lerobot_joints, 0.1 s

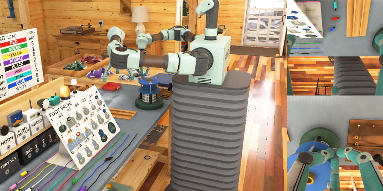R joints 96 46 -100 94 -118 101 -44, 530 -277 979, 1 0 -100, -50 -87 0, 9, tips 0 -11 146, 11 6 146, -12 7 146. L joints 96 30 -81 95 -129 128 -40, 512 136 1083, 0 0 -100, 48 -88 -1, 142, tips 0 88 144, 76 -44 143, -76 -44 143. Torso joints 397. Base. Camera -229 1597 1601, 35 -86 -36, -93 -37 -1
{"right_j1.pos": 96.0, "right_j2.pos": 46.2, "right_j3.pos": -100.0, "right_j4.pos": 94.2, "right_j5.pos": -118.0, "right_j6.pos": 100.7, "right_j7.pos": -43.8, "right_grip.pos": 6, "right_thumb_x.pos": 0.0, "right_thumb_y.pos": -11.0, "right_thumb_z.pos": 145.8, "right_index_x.pos": 11.2, "right_index_y.pos": 5.7, "right_index_z.pos": 146.2, "right_middle_x.pos": -12.0, "right_middle_y.pos": 6.5, "right_middle_z.pos": 146.3, "left_j1.pos": 96.2, "left_j2.pos": 29.7, "left_j3.pos": -80.7, "left_j4.pos": 94.6, "left_j5.pos": -129.1, "left_j6.pos": 127.6, "left_j7.pos": -40.4, "left_grip.pos": 100, "left_thumb_x.pos": 0.0, "left_thumb_y.pos": 88.1, "left_thumb_z.pos": 143.6, "left_index_x.pos": 76.1, "left_index_y.pos": -44.0, "left_index_z.pos": 143.4, "left_middle_x.pos": -76.1, "left_middle_y.pos": -44.1, "left_middle_z.pos": 143.3, "t1.pos": 397.1, "forward.pos": 0.0, "left.pos": 0.0, "turn_left.pos": 0.0}

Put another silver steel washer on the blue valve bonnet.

{"right_j1.pos": 98.2, "right_j2.pos": 42.0, "right_j3.pos": -98.3, "right_j4.pos": 98.5, "right_j5.pos": -117.4, "right_j6.pos": 104.0, "right_j7.pos": -37.0, "right_grip.pos": 0, "right_thumb_x.pos": 0.0, "right_thumb_y.pos": -6.1, "right_thumb_z.pos": 143.4, "right_index_x.pos": 3.2, "right_index_y.pos": 1.9, "right_index_z.pos": 142.5, "right_middle_x.pos": -3.9, "right_middle_y.pos": 2.7, "right_middle_z.pos": 142.4, "left_j1.pos": 96.2, "left_j2.pos": 29.7, "left_j3.pos": -80.7, "left_j4.pos": 94.7, "left_j5.pos": -129.1, "left_j6.pos": 127.5, "left_j7.pos": -40.4, "left_grip.pos": 100, "left_thumb_x.pos": 0.0, "left_thumb_y.pos": 88.1, "left_thumb_z.pos": 143.6, "left_index_x.pos": 76.0, "left_index_y.pos": -43.6, "left_index_z.pos": 143.4, "left_middle_x.pos": -76.0, "left_middle_y.pos": -44.1, "left_middle_z.pos": 143.4, "t1.pos": 397.1, "forward.pos": 0.0, "left.pos": 0.1, "turn_left.pos": 0.0}
